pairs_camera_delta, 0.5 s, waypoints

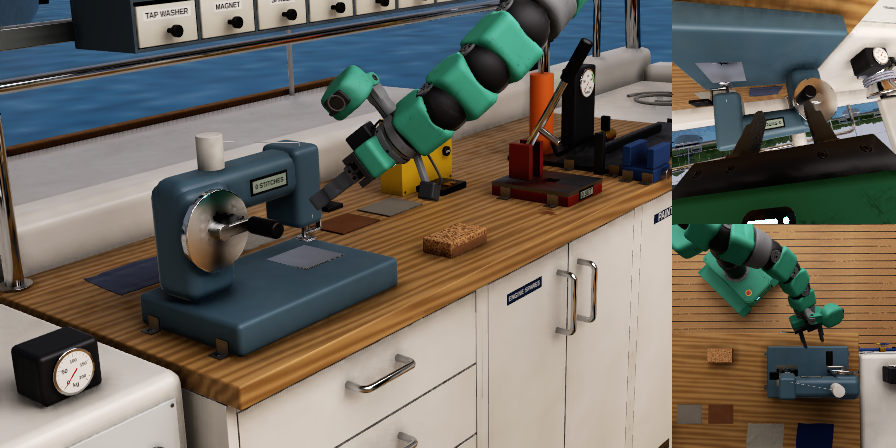R -11 -43 1439, -71 53 46, -36 29 -89, 54. Camera 1471, -5 -96 -29

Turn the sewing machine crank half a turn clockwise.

position x=-47 y=+22 z=-41 rotation rx=+1.4 ry=+17.7 rz=+6.2 grip=+3
